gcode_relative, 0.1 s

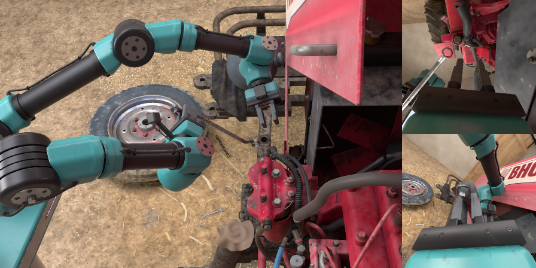R 575 264 1074, -9 100 -2, 64 7 76, 12. L 780 370 956, 29 -90 -33, 94 20 29, 25. Camera 836 -598 1972, -18 65 -74, 98 17 -9

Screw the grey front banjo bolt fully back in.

T1 G91 G1 X6.0 Y1.1 Z-5.3 A0.0 B0.0 C0.0 S0.2
